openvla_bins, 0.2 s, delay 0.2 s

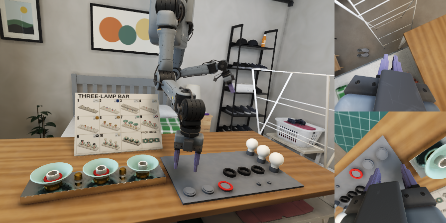R 66 194 675, -8 96 26, -98 -12 14, 58. L 492 -156 1422, 43 87 24, -29 38 -88, 14. Base. Camera 446, 8 -96 -26

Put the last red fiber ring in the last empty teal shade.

169 138 132 130 116 126 158 128 128 128 128 128 128 38 128 128 128
